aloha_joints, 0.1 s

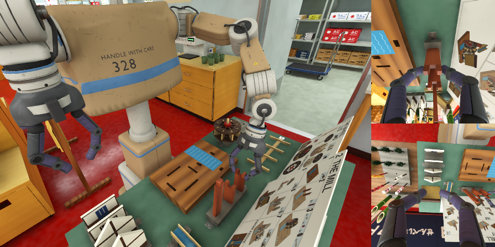R joints 140 45 -123 124 -75 30 73, 320 -312 362, 0 0 -100, 0 100 0, 26, tips 0 -22 146, 0 21 146. L joints 87 4 -126 58 -40 24 -26, 470 81 106, -1 -30 -95, 100 -2 0, 31, tips 0 23 146, 0 -24 146. Torso joints 618. Base. Camera 646 -341 597, -60 58 -55, 72 70 -4
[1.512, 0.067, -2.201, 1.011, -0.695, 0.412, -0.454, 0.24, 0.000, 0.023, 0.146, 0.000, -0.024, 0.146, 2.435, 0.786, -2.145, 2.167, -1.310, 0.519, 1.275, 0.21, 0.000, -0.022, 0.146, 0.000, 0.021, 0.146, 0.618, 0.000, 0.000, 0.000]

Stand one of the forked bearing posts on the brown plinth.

[1.516, 0.070, -2.200, 1.016, -0.697, 0.412, -0.454, 0.12, 0.000, 0.011, 0.142, 0.000, -0.005, 0.140, 2.435, 0.786, -2.145, 2.167, -1.310, 0.519, 1.275, 0.21, 0.000, -0.022, 0.146, 0.000, 0.021, 0.146, 0.618, 0.000, 0.000, 0.000]
